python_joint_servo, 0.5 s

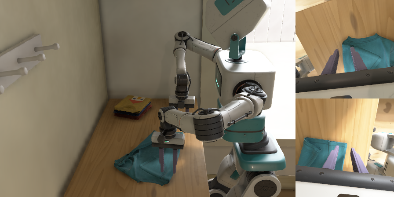R joints 110 37 -124 134 -93 64 9, 303 -148 61, 0 0 -100, -99 11 0, 40. L joints 103 57 -117 125 -94 73 -31, 365 235 62, 0 0 -100, 99 -14 0, 40. Torso joints 334. Base. Camera 329 1361 887, 9 -91 -40, -100 -8 -4
right.servo_j([1.917, 0.649, -2.170, 2.334, -1.631, 1.111, 0.151])
right.gripper.move(0.040)
left.servo_j([1.789, 0.987, -2.036, 2.173, -1.637, 1.270, -0.537])
left.gripper.move(0.040)
torso.move(0.334)
base.move(0.000, 0.000, 0.000)

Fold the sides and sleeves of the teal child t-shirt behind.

right.servo_j([1.878, 0.635, -2.202, 2.356, -1.756, 1.093, 0.243])
right.gripper.move(0.033)
left.servo_j([1.751, 0.992, -2.056, 2.199, -1.732, 1.221, -0.531])
left.gripper.move(0.033)
